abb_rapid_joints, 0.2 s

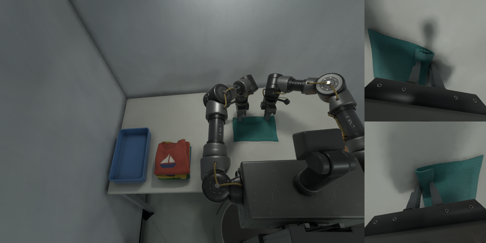R joints 100 0 -124 67 -65 31 70, 569 -78 19, -17 0 -98, -98 2 17, 23. L joints 99 -1 -124 64 -67 31 65, 575 81 19, -17 1 -98, 98 -2 -17, 23. Torso joints 634. Base. Camera -127 278 1074, 55 13 -83, 1 -99 -14
T_ROB_R: MoveAbsJ [100.0,-0.4,-124.4,67.5,-65.0,31.3,70.1], vmax, fine, tool0;
T_ROB_R: g_MoveTo 23.5;
T_ROB_L: MoveAbsJ [99.1,-1.0,-123.7,64.4,-67.3,31.5,64.9], vmax, fine, tool0;
T_ROB_L: g_MoveTo 23.3;
Set_torso [633.8];
Set_base [0.0,0.0,0.0];

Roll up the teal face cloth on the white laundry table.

T_ROB_R: MoveAbsJ [99.8,-0.4,-124.4,67.4,-65.1,31.7,69.9], vmax, fine, tool0;
T_ROB_R: g_MoveTo 19.5;
T_ROB_L: MoveAbsJ [98.8,-1.2,-123.9,63.8,-67.4,32.0,64.5], vmax, fine, tool0;
T_ROB_L: g_MoveTo 19.3;
